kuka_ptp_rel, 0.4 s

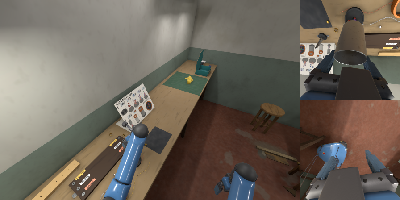R joints 33 -1 111 0 -110 -33, 369 -402 121, 0 0 -100, 0 -100 0, 94. L joints -21 21 99 -28 -104 -127, 591 130 240, 37 34 -87, -68 73 0, 89. Torso joints 830. Base. Camera 119 1 911, 80 1 -60, 2 -100 0

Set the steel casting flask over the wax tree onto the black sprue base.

R: PTP_REL {A1 0.05, A2 0.00, A3 -0.02, A4 0.02, A5 0.02, A6 -0.05}
L: PTP_REL {A1 -0.05, A2 -3.27, A3 -8.53, A4 0.63, A5 10.22, A6 5.95}
L: GRIP(78.7)
